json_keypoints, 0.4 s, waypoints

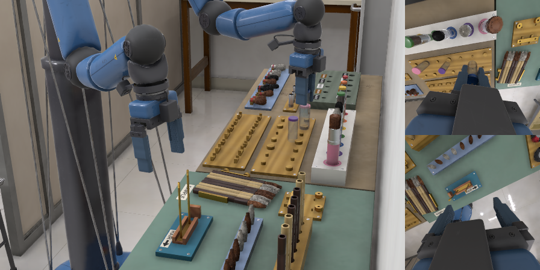R 520 -390 199, 12 0 -99, 0 -100 0, 94. L 598 106 182, 0 0 -100, -5 -100 0, 24. Base. Camera 1201 -1242 704, -52 76 -39, 83 56 -2
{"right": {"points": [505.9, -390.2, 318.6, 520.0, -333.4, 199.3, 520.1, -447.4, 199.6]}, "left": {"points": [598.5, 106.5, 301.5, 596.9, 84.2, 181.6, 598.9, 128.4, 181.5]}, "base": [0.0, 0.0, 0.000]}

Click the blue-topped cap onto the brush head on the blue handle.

{"right": {"points": [506.0, -389.9, 318.6, 520.2, -333.2, 199.3, 520.3, -447.2, 199.6]}, "left": {"points": [642.4, 165.9, 338.8, 641.1, 155.9, 218.8, 642.0, 175.8, 218.8]}, "base": [-0.2, -0.1, 0.000]}
